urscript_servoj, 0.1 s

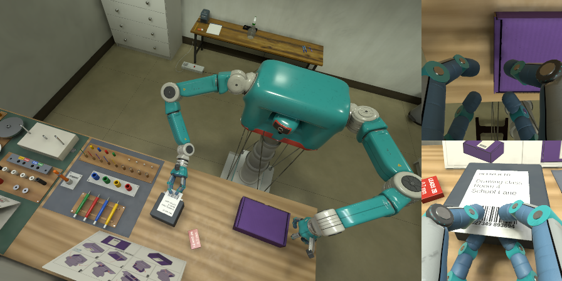R joints 31 73 -70 105 -49 -39 -94, 528 -387 75, 96 14 -26, -9 -69 -72, 24, tips 0 -19 123, 18 0 123, 0 19 123, -19 0 123. L joints 90 44 -84 82 -82 81 10, 525 169 187, 0 0 -100, 71 -70 0, 36, tips 0 24 123, 25 0 123, 0 -25 123, -25 0 123. Torso joints 472. Base. Camera 793 -191 1077, -51 -11 -85, -34 94 8
servoj([0.5359, 1.2702, -1.2290, 1.8264, -0.8540, -0.6730, -1.6483]) # right
rq_move(207) # right
set_thumb([0.000, -0.019, 0.123]) # right
set_index([0.018, 0.000, 0.123]) # right
set_middle([0.000, 0.019, 0.123]) # right
set_ring([-0.019, 0.000, 0.123]) # right
servoj([1.5731, 0.7699, -1.4726, 1.4313, -1.4281, 1.4119, 0.1817]) # left
rq_move(183) # left
set_thumb([0.000, 0.024, 0.123]) # left
set_index([0.025, 0.000, 0.123]) # left
set_middle([0.000, -0.025, 0.123]) # left
set_ring([-0.025, 0.000, 0.123]) # left
set_torso([0.472])
set_base([0.000, 0.000, 0.0000])

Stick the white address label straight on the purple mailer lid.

servoj([0.5352, 1.2702, -1.2285, 1.8255, -0.8551, -0.6724, -1.6472]) # right
rq_move(221) # right
set_thumb([0.000, -0.014, 0.123]) # right
set_index([0.014, 0.000, 0.123]) # right
set_middle([0.000, 0.013, 0.123]) # right
set_ring([-0.014, 0.000, 0.123]) # right
servoj([1.5733, 0.7703, -1.4725, 1.4322, -1.4281, 1.4119, 0.1821]) # left
rq_move(182) # left
set_thumb([0.000, 0.025, 0.123]) # left
set_index([0.024, 0.000, 0.123]) # left
set_ring([-0.025, 0.000, 0.122]) # left
